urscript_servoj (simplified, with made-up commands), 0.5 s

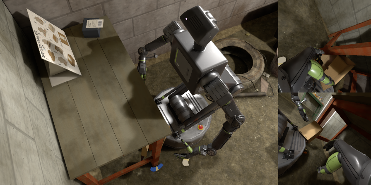R joints -37 30 13 90 105 -62 -109, 201 -296 474, 19 32 -93, 45 81 37, 70, tips 15 4 124, 24 89 125, 6 89 126, -10 40 66, -21 39 59. L joints -32 21 4 61 140 -45 -23, 203 286 409, 47 -87 -14, -64 -45 62, 96, tips 15 12 123, 21 -106 124, 4 -106 125, -13 -106 121, -28 -104 102. Torso joints 245. Base. Camera 605 584 1995, -19 -45 -87, -91 42 -2
right: servoj([-0.6392, 0.5272, 0.2301, 1.5708, 1.8335, -1.0879, -1.9088])
right: rq_move(69)
right: set_thumb([0.015, 0.004, 0.124])
right: set_index([0.024, 0.089, 0.125])
right: set_middle([0.006, 0.089, 0.126])
right: set_ring([-0.010, 0.040, 0.066])
right: set_little([-0.021, 0.039, 0.059])
left: servoj([-0.5555, 0.3619, 0.0692, 1.0703, 2.4357, -0.7900, -0.3991])
left: rq_move(0)
left: set_thumb([0.015, 0.012, 0.123])
left: set_index([0.021, -0.106, 0.124])
left: set_middle([0.004, -0.106, 0.125])
left: set_ring([-0.013, -0.106, 0.121])
left: set_little([-0.028, -0.104, 0.102])
set_torso([0.245])
set_base([0.000, 0.000, 0.0000])

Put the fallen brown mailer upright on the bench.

right: rq_move(70)
right: set_thumb([0.015, 0.005, 0.125])
right: set_middle([0.006, 0.089, 0.125])
right: set_ring([-0.010, 0.040, 0.065])
left: servoj([-0.5305, 0.2891, -0.0127, 1.1049, 2.4288, -0.6192, -0.2011])
left: set_middle([0.005, -0.106, 0.125])
left: set_ring([-0.013, -0.107, 0.121])
set_base([0.000, 0.000, 0.0002])
